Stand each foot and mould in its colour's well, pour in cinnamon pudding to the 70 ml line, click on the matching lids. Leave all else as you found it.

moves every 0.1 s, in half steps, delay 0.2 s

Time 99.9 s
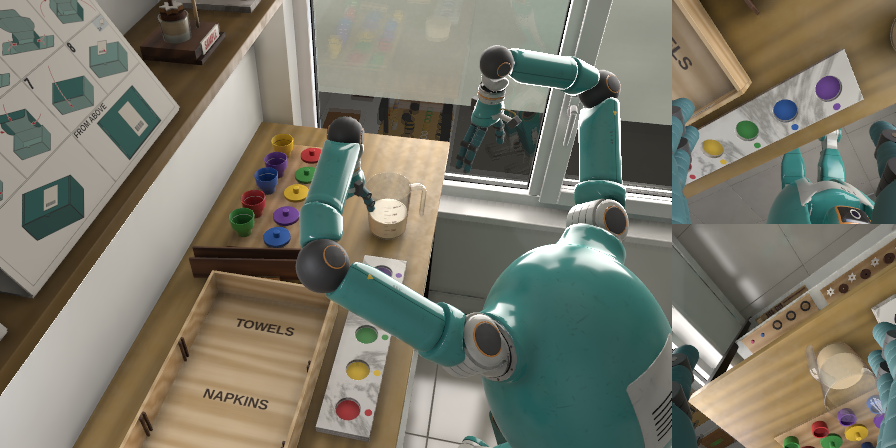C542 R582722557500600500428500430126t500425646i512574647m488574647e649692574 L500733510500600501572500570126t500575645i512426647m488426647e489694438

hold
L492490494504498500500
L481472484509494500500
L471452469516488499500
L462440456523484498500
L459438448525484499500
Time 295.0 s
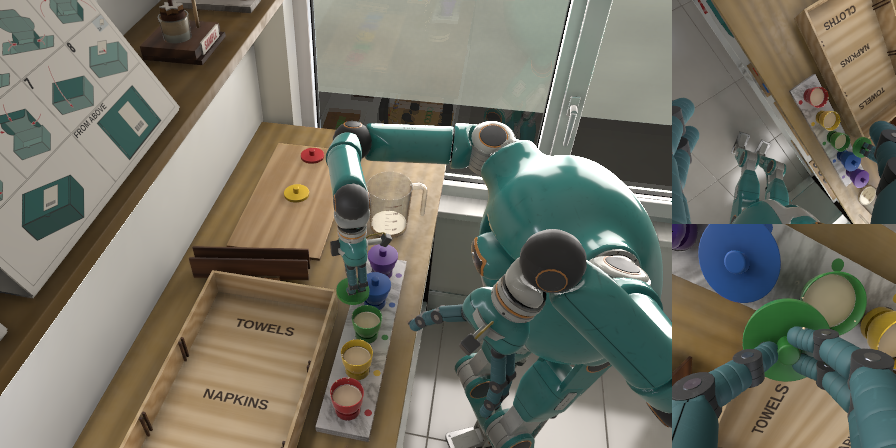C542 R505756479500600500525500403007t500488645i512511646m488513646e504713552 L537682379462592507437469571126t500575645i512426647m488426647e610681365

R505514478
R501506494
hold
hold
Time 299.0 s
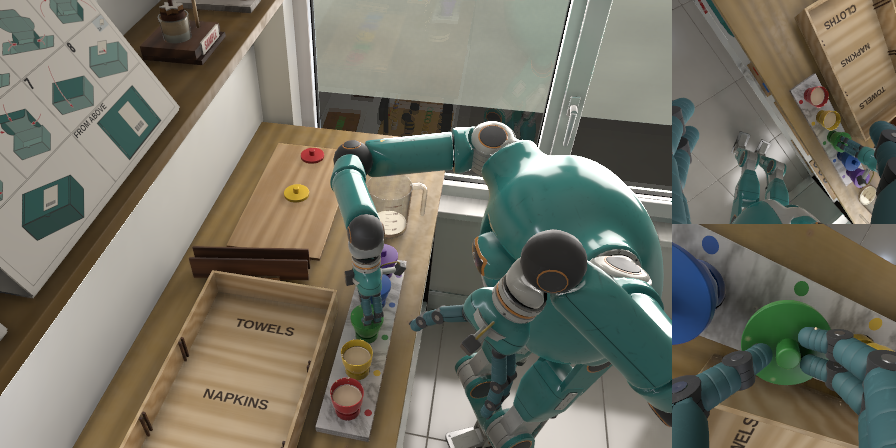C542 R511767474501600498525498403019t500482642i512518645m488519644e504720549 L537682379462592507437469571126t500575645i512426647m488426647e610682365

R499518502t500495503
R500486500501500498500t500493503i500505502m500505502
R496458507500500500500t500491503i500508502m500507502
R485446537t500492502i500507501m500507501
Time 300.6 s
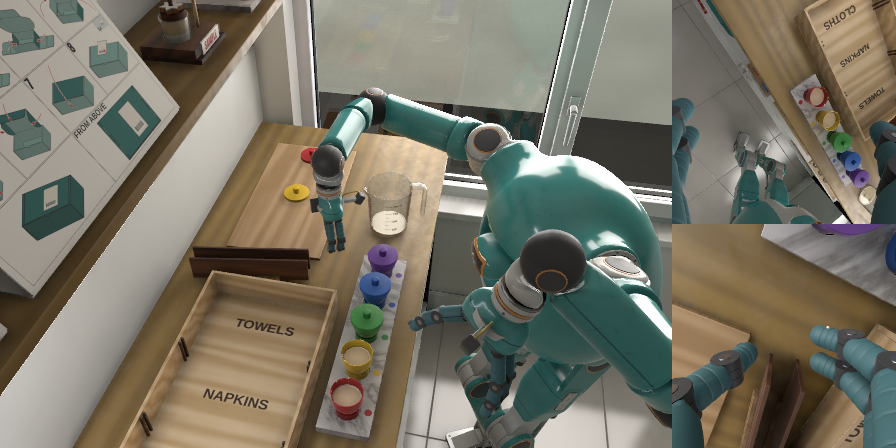C542 R488764535501600498525498403039t500471645i512528647m488528647e521713601 L537682379462592507437469571126t500575645i512426647m488426647e610682365

R463514602
R461514602502500501500
R462516604
R463512602
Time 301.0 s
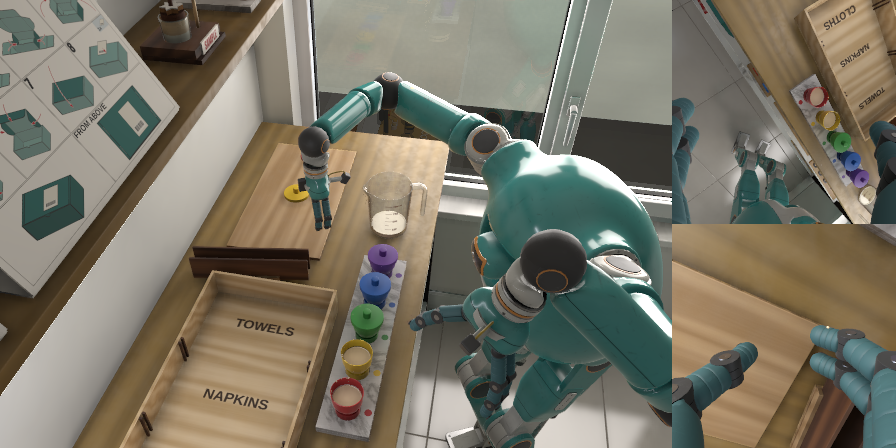C542 R480767555501600499525499403039t500471645i512528647m488528647e530709611 L537682379462592507437469571126t500575645i512426647m488426647e610681365

R464512601502500501500
R463514602
R463514602
R461512602
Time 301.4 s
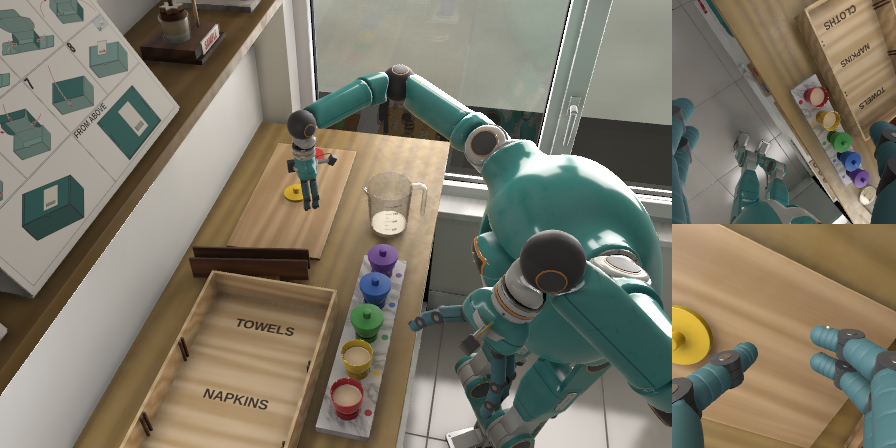C542 R472769578501600499524499403039t500471645i512528647m488528647e536707616 L537682379462592507437469571126t500575645i512426647m488426647e610681365

R465512594504500502500
R473510578
R481508555
R491504527
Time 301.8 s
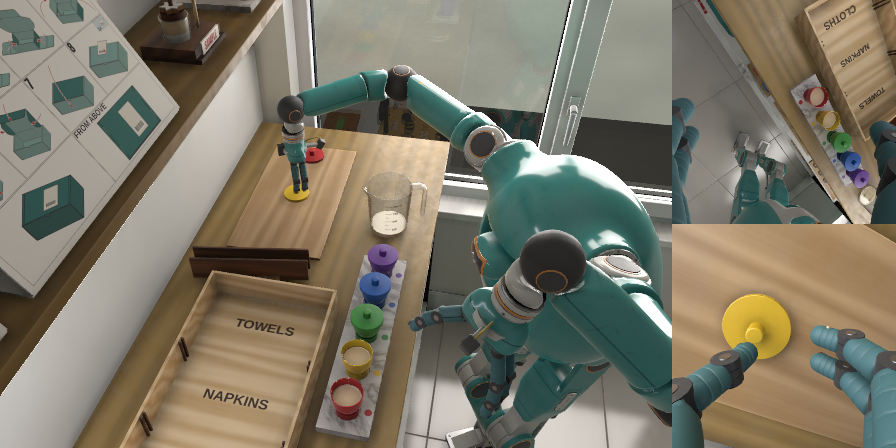C542 R464772599500600500524500403039t500471645i512528647m488528647e537709616 L537682379462592507437469571126t500575645i512426647m488426647e610681365

hold
R500500500
hold
R500506500t500506500i500494500m500494500
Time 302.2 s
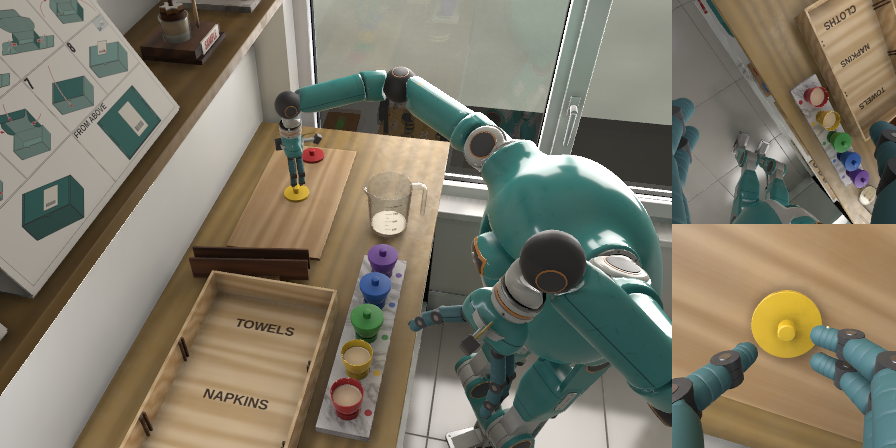C542 R463772602500600500524500403039t500471645i512528647m488528647e537709616 L537682379462592507437469571126t500575645i512426647m488426647e610681365

R499522497t500512500i500488500m500488500e496502498
R499536497t500512500i500488500m500488500e495504497
R499538497t500512500i500488500m500488500
R500532500t500503499i500497499m500497499
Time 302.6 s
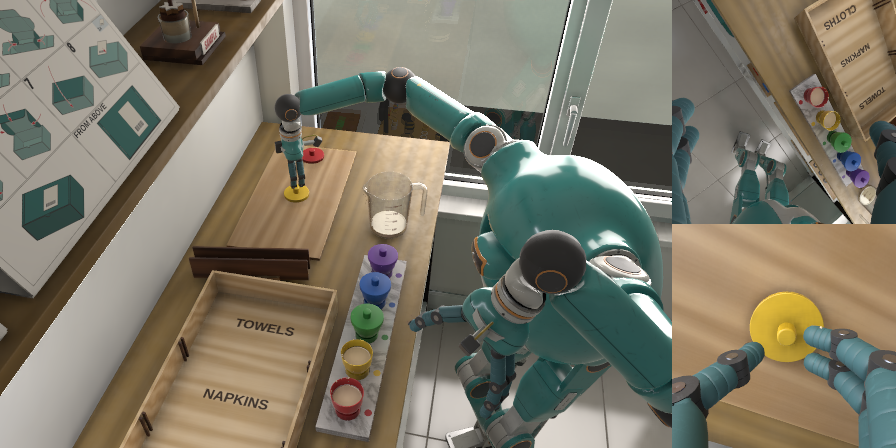C542 R463777602500600500524500403021t500481646i512518647m488519647e536710616 L537682379462592507437469571126t500575645i512426647m488426647e610682365

R502522501t500501500i500499500m500499500
R500512500t500501500i500499500m500499500
R500506500t500506498i500495499m500495499
Rt500508497i500494498m500494498
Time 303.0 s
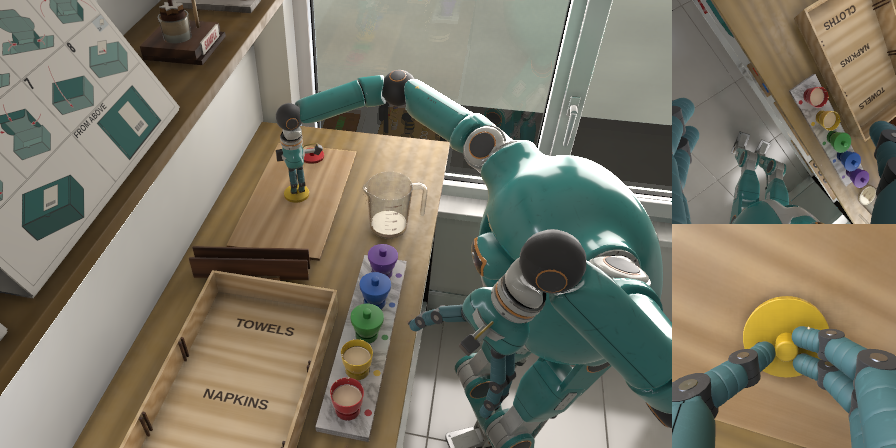C542 R463782602500600500524500403011t500485645i512514647m488514647e536712616 L537682379462592507437469571126t500575645i512426647m488426647e610682365

Rt500508497i500494498m500494498
Rm500494498
Rt500508497i500494498m500493498
Rt500509497i500493498
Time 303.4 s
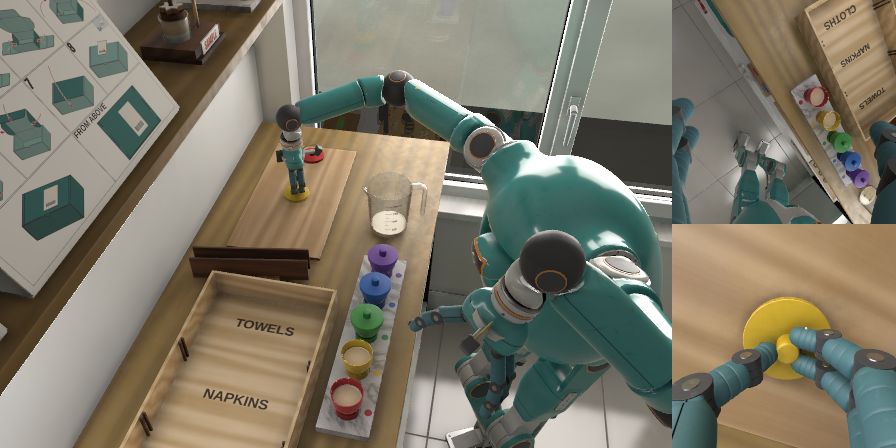C542 R463782602500600500524500403008t500487645i512512646m488513646e536712616 L537682379462592507437469571126t500575645i512426647m488426647e610682365

Ri500493497m500492497
R500496500
R500484500
R500468496
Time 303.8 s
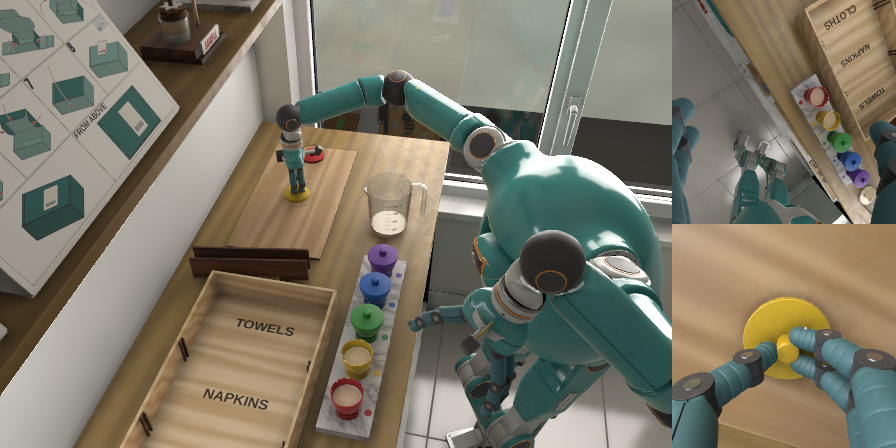C542 R463782602500600500524500403007t500488645i512512646m488512646e536712616 L537682379462592507437469571126t500575645i512426647m488426647e610682365

R503446481
R508434462
R516442434
R521464412
